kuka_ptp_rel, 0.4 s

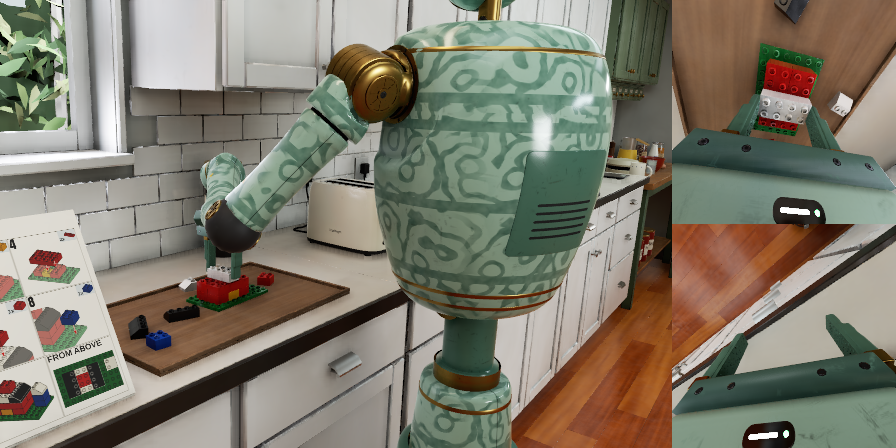R joints 39 -18 49 90 95 128 86, 436 -367 986, 0 0 -100, 0 100 0, 110. L joints 19 37 -18 98 86 -128 3, 410 339 983, 1 0 -100, 89 45 1, 62. Torso joints 503. Base. Camera -778 763 1374, 84 -50 -22, -50 -86 4

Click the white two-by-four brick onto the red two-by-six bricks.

R: PTP_REL {A1 0.09, A2 -0.01, A3 -0.08, A4 -0.15, A5 -0.08, A6 -0.01, A7 0.15}
L: PTP_REL {A1 -0.33, A2 -0.70, A3 0.04, A4 -1.42, A5 -2.05, A6 1.88, A7 -2.04}
L: GRIP(52.4)
